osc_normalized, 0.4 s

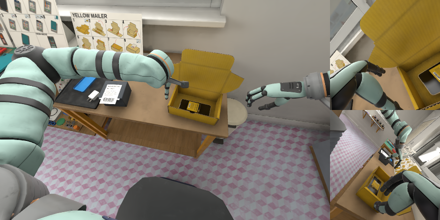R 479 -192 885, 3 17 -98, 17 97 17, 24, tips 12 21 104, 18 57 105, 3 58 105. L 531 115 850, 0 -1 -100, -99 -14 0, 81, tips 13 11 103, 18 -87 105, 3 -90 105. Base. Head 14 45. Camera 201 19 1242, 48 18 -86, 24 -97 -6

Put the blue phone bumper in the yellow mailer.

[0.000, 0.000, 0.000, 0.000, 0.000, 0.000, 0.41, 0.000, 0.000, 0.000, 0.000, 0.000, 0.000, 0.000, 0.000, 0.000, 0.018, 0.586, 0.036, 0.002, -0.007, 0.348, -1.00, 0.000, 0.000, 0.000, 0.000, 0.000, 0.000, 0.000, 0.000, 0.000, 0.000, 0.000, 0.000, 0.000, 0.000]
